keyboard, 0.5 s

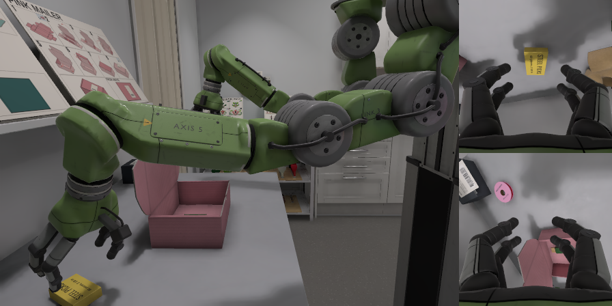R -102 147 972, -28 96 4, 90 27 -35, 53, tips 19 -35 146, 18 35 147, -18 34 147, -18 -34 147. L -263 271 434, -35 91 22, -54 0 -84, 81, tips 19 49 146, 18 -48 146, -18 -49 147, -18 48 147. Base. Camera 1215, -1 22 98, 100 4 0

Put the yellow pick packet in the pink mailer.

R> a6 r8 w7 i4 q13 j3
